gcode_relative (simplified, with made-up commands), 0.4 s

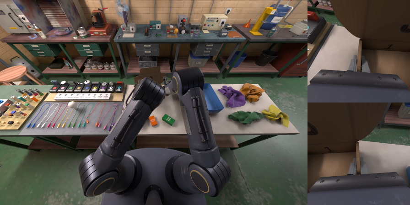R 662 -71 20, 67 12 -73, 22 -98 4, 9. L 626 106 19, 65 17 -74, 20 -98 -5, 12. Base. Head 0 54. Camera 45 0 689, 59 0 -81, 0 -100 0

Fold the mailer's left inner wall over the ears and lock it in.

T1 G91 G1 X-12.3 Y-2.5 Z14.1 A-0.6 B9.8 C-0.1 S15.8
T2 G91 G1 X-11.5 Y-3.1 Z14.9 A-3.2 B9.5 C0.3 S15.6
